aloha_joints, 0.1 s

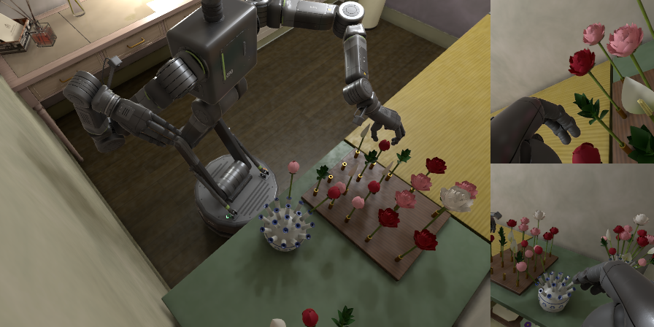R joints 137 141 -60 136 -49 102 -156, 95 -377 419, 26 44 -86, 96 -10 25, 96, tips 15 -12 123, 21 106 124, 4 106 125, -13 107 122, -28 104 102. L joints 90 26 -101 86 40 -71 89, 619 124 208, 20 5 -98, -95 -25 -20, 42, tips 15 -18 124, 24 -75 125, 6 -75 125, -10 -40 66, -22 -39 59. Torso joints 383. Base. Camera 637 -699 1092, -35 43 -83, 81 58 -3
[1.563, 0.454, -1.767, 1.501, 0.702, -1.245, 1.553, 0.43, 0.015, -0.018, 0.124, 0.024, -0.075, 0.125, 0.006, -0.075, 0.125, -0.010, -0.040, 0.066, -0.022, -0.039, 0.059, 2.394, 2.467, -1.039, 2.376, -0.861, 1.774, -2.728, 1.00, 0.015, -0.012, 0.123, 0.021, 0.106, 0.124, 0.004, 0.106, 0.125, -0.013, 0.107, 0.122, -0.028, 0.104, 0.102, 0.383, 0.000, 0.000, 0.000]

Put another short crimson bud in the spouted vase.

[1.533, 0.447, -1.772, 1.478, 0.673, -1.224, 1.564, 0.35, 0.015, -0.022, 0.124, 0.024, -0.071, 0.125, 0.006, -0.070, 0.125, -0.010, -0.040, 0.066, -0.021, -0.039, 0.060, 2.394, 2.466, -1.039, 2.375, -0.861, 1.774, -2.728, 1.00, 0.015, -0.012, 0.123, 0.021, 0.106, 0.124, 0.004, 0.106, 0.125, -0.013, 0.107, 0.122, -0.028, 0.104, 0.102, 0.383, 0.000, 0.000, 0.000]
